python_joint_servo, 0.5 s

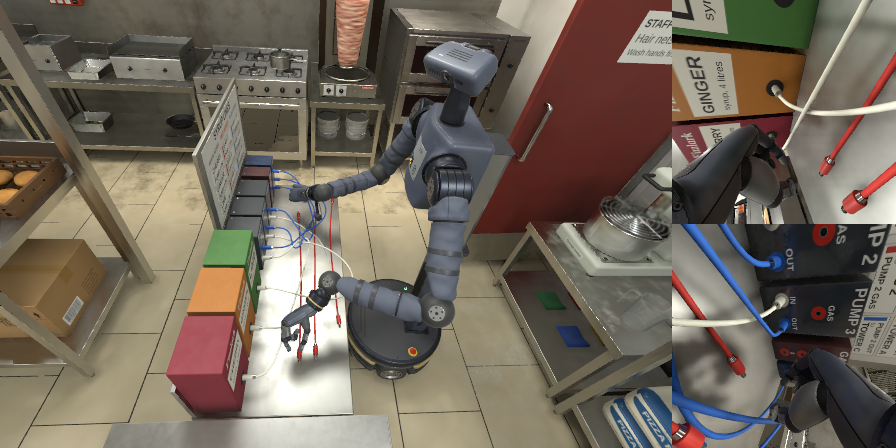R joints 20 8 -41 88 -37 -85 16, 554 -179 73, 9 -73 -68, 99 11 1, 16, tips 15 25 125, 15 69 125, 6 43 74, -10 40 66, -21 39 60. L joints -3 46 -15 102 -14 -70 23, 462 513 71, -8 72 -69, -99 -11 -1, 11, tips 16 -28 124, 15 -63 125, 6 -44 74, -10 -40 66, -22 -39 59. Torso joints 833. Base. Camera 366 924 1002, 1 -72 -70, -100 -7 6
right.servo_j([0.347, 0.140, -0.720, 1.542, -0.648, -1.480, 0.285])
right.gripper.move(0.016)
right.move_thumb(0.015, 0.025, 0.125)
right.move_index(0.015, 0.069, 0.125)
right.move_middle(0.006, 0.043, 0.074)
right.move_ring(-0.010, 0.040, 0.066)
right.move_little(-0.021, 0.039, 0.060)
left.servo_j([-0.053, 0.797, -0.264, 1.773, -0.244, -1.214, 0.394])
left.gripper.move(0.011)
left.move_thumb(0.016, -0.028, 0.124)
left.move_index(0.015, -0.063, 0.125)
left.move_middle(0.006, -0.044, 0.074)
left.move_ring(-0.010, -0.040, 0.066)
left.move_little(-0.022, -0.039, 0.059)
torso.move(0.833)
base.move(0.000, 0.000, 0.000)

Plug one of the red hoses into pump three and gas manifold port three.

right.servo_j([0.346, 0.123, -0.732, 1.511, -0.650, -1.458, 0.297])
right.gripper.move(0.011)
right.move_thumb(0.015, 0.032, 0.123)
right.move_index(0.016, 0.063, 0.124)
right.move_middle(0.006, 0.044, 0.074)
right.move_little(-0.021, 0.039, 0.059)
left.servo_j([-0.060, 0.788, -0.267, 1.757, -0.259, -1.200, 0.405])
left.gripper.move(0.010)
left.move_thumb(0.015, -0.029, 0.124)
left.move_index(0.015, -0.064, 0.125)
left.move_little(-0.021, -0.039, 0.059)
